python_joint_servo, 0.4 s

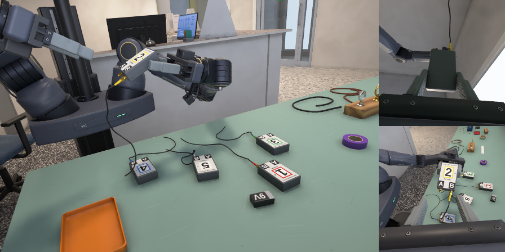R joints 7 30 7 78 35 82 75, 503 -98 330, -11 85 -52, 99 13 -1, 57. L joints 50 105 102 89 -26 58 -65, 512 44 288, -5 -96 29, 99 -9 -14, 54. Torso joints 502. Camera 1022 -207 362, -76 52 -40, 59 80 -9
right.servo_j([0.120, 0.530, 0.117, 1.367, 0.611, 1.429, 1.308])
right.gripper.move(0.057)
left.servo_j([0.865, 1.829, 1.779, 1.548, -0.461, 1.015, -1.142])
left.gripper.move(0.054)
torso.move(0.502)

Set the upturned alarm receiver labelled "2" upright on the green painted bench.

right.servo_j([0.298, 0.626, 0.211, 1.581, 0.986, 1.303, 1.053])
right.gripper.move(0.050)
left.gripper.move(0.045)
